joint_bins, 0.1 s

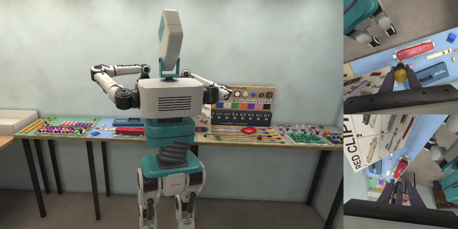R joints 73 45 -58 118 -77 72 -19, 389 -18 254, 0 68 -73, -100 0 0, 44. L joints 108 30 -93 108 107 -92 -127, 395 90 224, 0 1 -100, 42 91 0, 35. Torso joints 381. Base. Camera -1049 264 712, 91 -23 -35, -24 -97 2

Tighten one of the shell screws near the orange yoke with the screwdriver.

128 128 128 128 128 128 128 87 128 128 128 128 128 128 128 3 128 128 128 128
